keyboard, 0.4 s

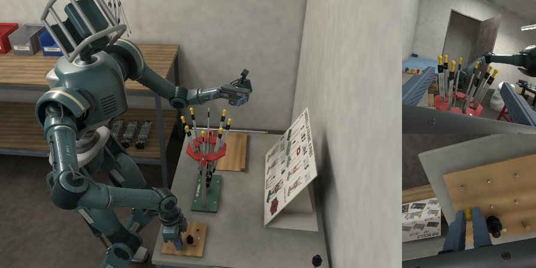R -95 1116 928, 17 99 -3, 12 1 99, 11. L 80 805 1360, -42 -23 -88, -90 -1 43, 100. Base. Camera 1149, -1 58 82, 100 2 0

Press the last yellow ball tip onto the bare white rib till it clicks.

R> r11 x11
